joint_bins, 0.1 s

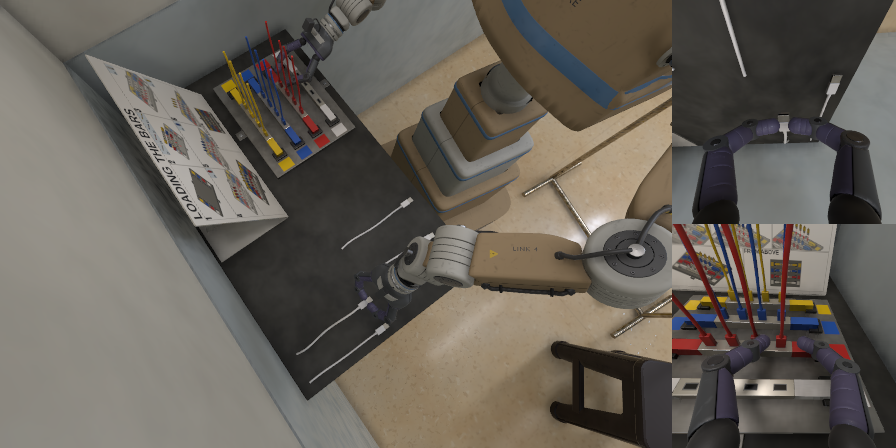R joints -6 16 -7 99 -7 -22 106, 496 -280 55, 90 16 -41, 17 -98 1, 31, tips 0 -24 145, 0 23 146. L joints 85 32 -115 74 -45 -19 51, 558 324 59, 45 8 -89, -18 98 -1, 8, tips 0 13 129, 0 -12 130. Torso joints 533. Base. Camera 629 321 860, -11 -22 -97, -91 42 0

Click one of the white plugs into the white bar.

119 133 133 140 119 128 141 75 128 129 128 128 128 128 134 136 132 140 127 134 123 0 128 127 127 128 130 127 128 128 128 128
